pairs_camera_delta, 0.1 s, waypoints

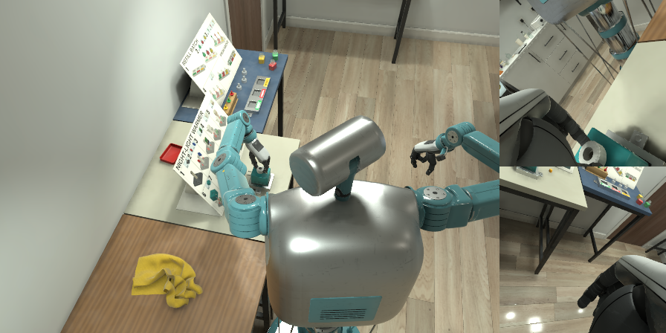R 619 6 1542, 11 78 62, -55 -47 69, 25, tips 15 19 124, 15 75 126, 6 43 74. L 43 8 1713, 6 63 77, -80 -44 42, 13, tips 15 -27 124, 15 -66 125, 7 -45 62. Base. Camera 1419, -6 -63 -77

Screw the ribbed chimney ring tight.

R: position x=+0 y=+0 z=+0 rotation rx=+0.0 ry=-0.5 rz=-0.5 grip=-1 thumb thumb_x=+0 thumb_y=+0 thumb_z=+0 index index_x=+0 index_y=+0 index_z=+0 middle middle_x=+0 middle_y=+0 middle_z=+0 | L: position x=+0 y=+0 z=+1 rotation rx=-0.1 ry=-0.1 rz=+0.1 grip=-13 thumb thumb_x=+0 thumb_y=-4 thumb_z=+0 index index_x=+0 index_y=+4 index_z=+0 middle middle_x=+0 middle_y=+0 middle_z=+0 | base forward=+0 left=+0 turn_left=+0.0
